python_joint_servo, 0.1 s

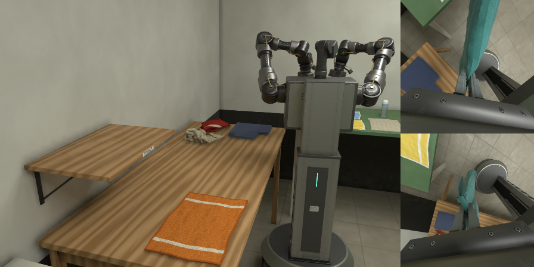R joints 130 24 -111 97 -70 47 46, 497 -143 331, -13 22 -97, -86 -52 0, 7. L joints 135 13 -97 119 -63 34 146, 389 36 332, 7 -12 -99, -86 -51 1, 7. Torso joints 693. Base. Camera -1912 251 765, 93 20 -31, 20 -98 -2
right.servo_j([2.272, 0.415, -1.944, 1.686, -1.216, 0.817, 0.796])
right.gripper.move(0.007)
left.servo_j([2.361, 0.229, -1.693, 2.083, -1.099, 0.585, 2.541])
left.gripper.move(0.007)
torso.move(0.693)
base.move(0.000, 0.000, 0.000)

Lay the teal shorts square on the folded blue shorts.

right.servo_j([2.275, 0.418, -1.941, 1.691, -1.217, 0.816, 0.802])
right.gripper.move(0.004)
left.servo_j([2.363, 0.229, -1.690, 2.087, -1.099, 0.586, 2.544])
left.gripper.move(0.005)
base.move(0.056, 0.000, 0.001)
